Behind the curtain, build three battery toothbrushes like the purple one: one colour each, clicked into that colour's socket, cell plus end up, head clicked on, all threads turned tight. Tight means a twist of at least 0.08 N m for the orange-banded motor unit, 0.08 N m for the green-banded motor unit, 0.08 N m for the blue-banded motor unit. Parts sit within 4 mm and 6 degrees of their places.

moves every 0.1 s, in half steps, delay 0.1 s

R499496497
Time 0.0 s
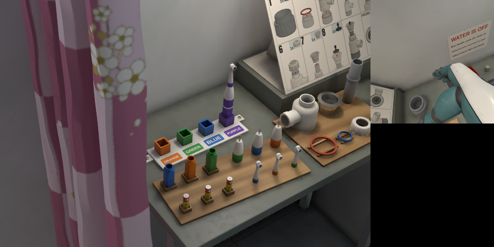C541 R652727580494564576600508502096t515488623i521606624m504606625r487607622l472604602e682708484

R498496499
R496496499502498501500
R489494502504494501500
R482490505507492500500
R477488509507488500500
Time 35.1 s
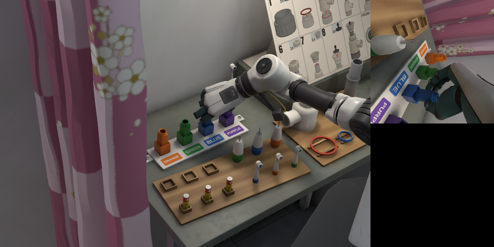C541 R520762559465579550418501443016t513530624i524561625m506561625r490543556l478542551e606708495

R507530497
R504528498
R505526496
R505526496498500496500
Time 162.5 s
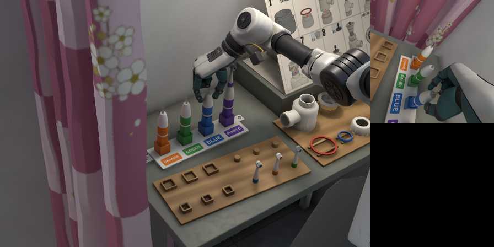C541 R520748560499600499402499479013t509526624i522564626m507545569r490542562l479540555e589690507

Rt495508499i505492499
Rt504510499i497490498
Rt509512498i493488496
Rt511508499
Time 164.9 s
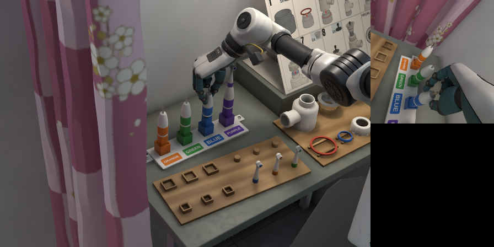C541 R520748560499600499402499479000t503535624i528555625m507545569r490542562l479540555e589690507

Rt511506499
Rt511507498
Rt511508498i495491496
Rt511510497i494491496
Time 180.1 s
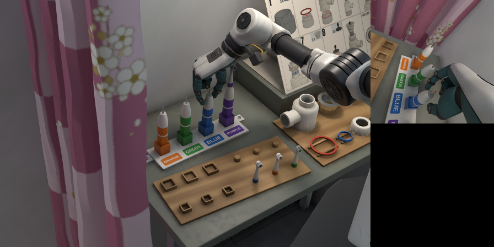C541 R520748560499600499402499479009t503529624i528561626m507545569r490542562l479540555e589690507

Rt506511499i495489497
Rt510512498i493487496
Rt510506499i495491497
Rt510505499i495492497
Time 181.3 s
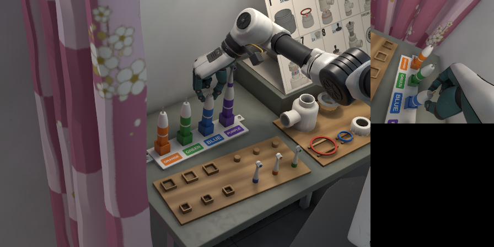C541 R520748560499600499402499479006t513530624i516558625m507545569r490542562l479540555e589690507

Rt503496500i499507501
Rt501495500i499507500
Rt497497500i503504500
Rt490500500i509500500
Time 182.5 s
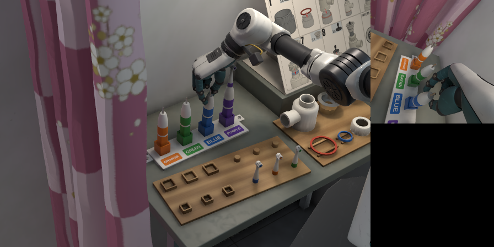C541 R520748560499600499402499479000t504535624i527555625m507545569r490542562l479540555e589690507

Rt510507498i495492496
Rt511508497i495492496
Rt511508497i494492496
Rt512509497i495491496
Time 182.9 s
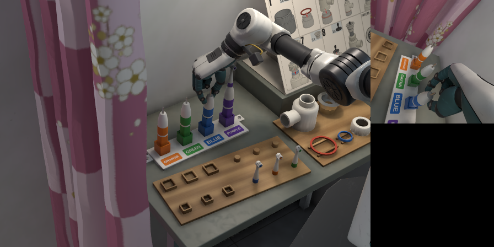C541 R520748560499600499402499479003t507533624i523557625m507545569r490542562l479540555e589690507

Rt511511496i496491496
hold
Rt505499500i498503501
Rt503497500i498505501
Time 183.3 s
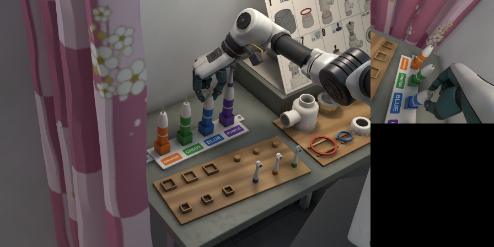C541 R520748560499600499402499479007t514530624i516558625m507545569r490542562l479540555e589690507

Rt503495500i499507500
Rt500496500i501505500
Rt493499500i507502500
Rt487504500i512497500
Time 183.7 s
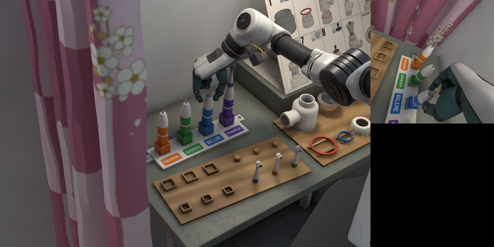C541 R520748560499600499402499479015t515525624i516565625m507545569r490542562l479540555e589690507

Rt486507500i513493500
Rt492508500i508492500
Rt501509499i500491498
Rt508511499i494488497
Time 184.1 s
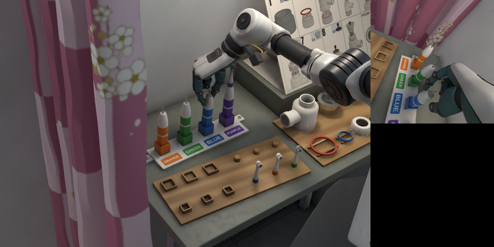C541 R520748560499600499402499479004t501532624i530558626m507545569r490542562l479540555e589690507

Rt509512498i492488496
Rt509506499i494491497
Rt510506499i495492497
Rt511506498i496492496
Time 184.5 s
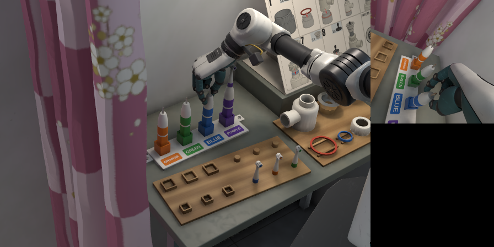C541 R520748560499600499402499479000t504535624i526555625m507545569r490542562l479540555e589690507

Rt511508498i495492496
Rt511509497i495492496
Rt511510497i495491496
Rt511511496i496490496
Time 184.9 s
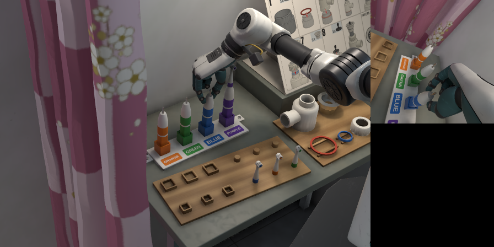C541 R520748560499600499402499479005t508531624i521558625m507545569r490542562l479540555e589690507

Rt510512496
hold
Rt503499499i498504500
Rt502496499i498507500
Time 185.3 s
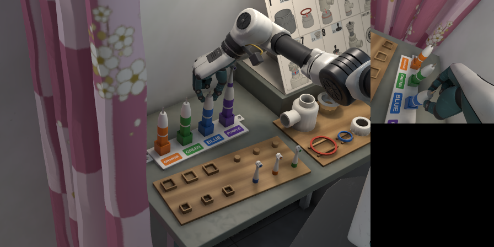C541 R520748560499600499402499479008t515529624i516558625m507545569r490542562l479540555e589690507

Rt501496500
R501496496t495498500i504504500
Rt489502500i510499500
Rt486506500i514495500
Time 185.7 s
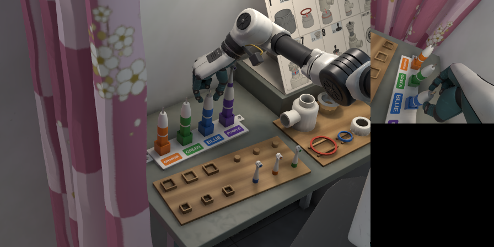C541 R520748560499600499402499479015t513525624i518565625m507545569r490542562l479540555e589690507

Rt489508500i510493500
Rt497508500i503492499
Rt505510499i496489498
Rt509512499i493487497
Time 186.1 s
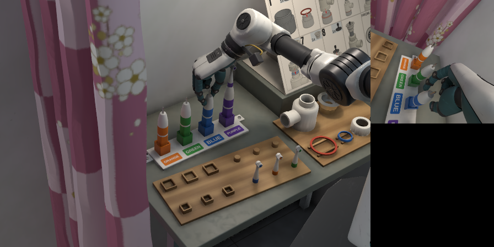C541 R520748560499600499402499479002t501534624i529557625m507545569r490542562l479540555e589690507

Rt510507499i494491497
hold
Rt510506498
Rt511507498i496492496
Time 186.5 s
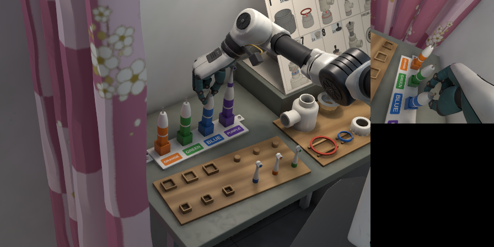C541 R520748560499600499402499479000t504535624i525555625m507545569r490542562l479540555e589690507

Rt511507498i495492496
Rt512508497i495492496
Rt512510497i495491496
hold
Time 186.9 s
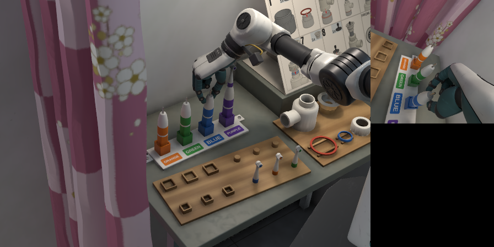C541 R520748560499600499402499479005t509531624i521557625m507545569r490542562l479540555e589690507

Rt510512496
Rt505499500i498503501
Rt504496500i498506501
Rt503495500i498507500
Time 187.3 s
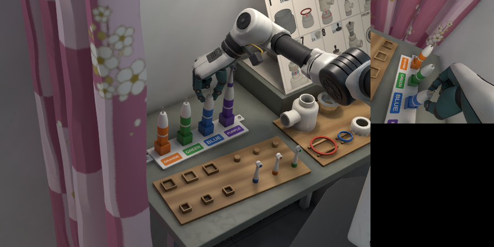C541 R520748561499600499402499479008t514529624i516559625m507545569r490542562l479540555e589690507

Rt499496500i502505500
R501496496t491500500i508501500
Rt486504500i512496500
Rt486507500i512493500
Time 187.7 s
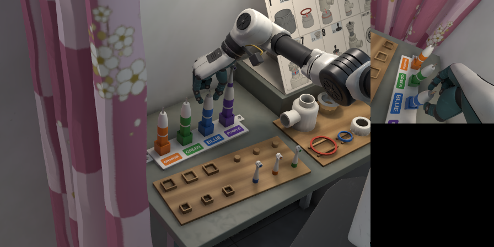C541 R520748560499600499402499479014t510526624i521565626m507545569r490542562l479540555e589690507

Rt494508499i506492499
Rt503510499i499491498
Rt509512499i494488497
Rt509511498i493488496
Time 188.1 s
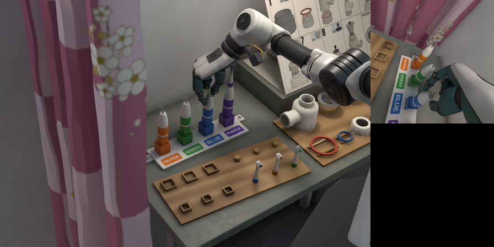C541 R520748560499600499402499479000t503535624i528555625m507545569r490542562l479540555e589690507

Rt510506499i495492497
Ri495492497
Rt511506498i495492496
Rt512507498i495492496
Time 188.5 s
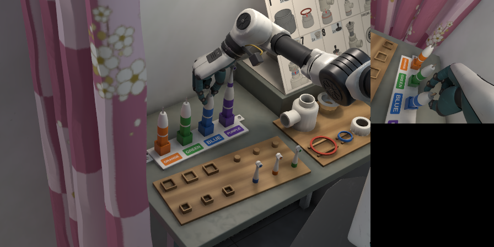C541 R520748560499600499402499479000t504535624i525556625m507545569r490542562l479540555e589690507

Ri495492496
Rt512509497i495492496
Rt512509497
Rt512509497i498492497
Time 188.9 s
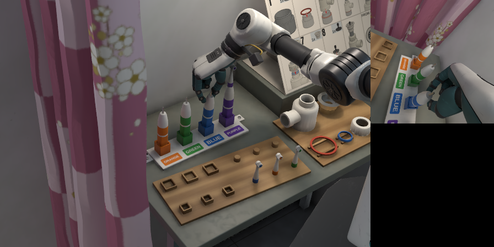C541 R520748561499600499402499479002t509534623i519556624m507545569r490542562l479540555e589690507

hold
Rt506504499i499497499
Rt505495501i499505501
Rt505490501i498510501
hold
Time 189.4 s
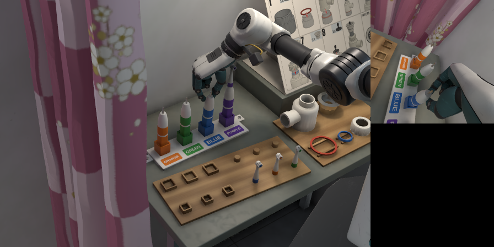C541 R520749561499600499402499479002t511533623i516556624m507545569r490542562l479540555e589690507

hold
Rt500498500i500502500
hold
hold
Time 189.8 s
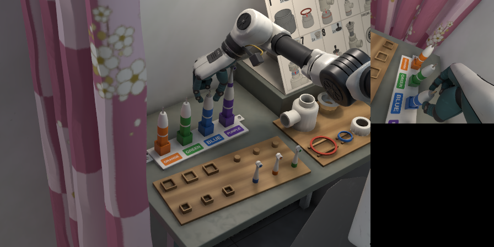C541 R520748560499600499402499479015t516525624i515565625m507545569r490542562l479540555e589690507

Rt500501500i500502500m500499503r500500502l500500501
Rm499499504l500500502
Rm499499504r500500502
R502496494t499499501i499503501m499500502r500500502l500500502
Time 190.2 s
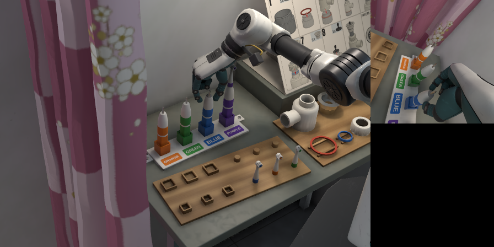C541 R520748560499600499402499479015t516525624i515567625m507544572r490542563l478540556e589690507

R504496491503500499500m500500501
R504494491i500502500m500500501r500499501
R504494493501500498500r500499501l500499501
hold
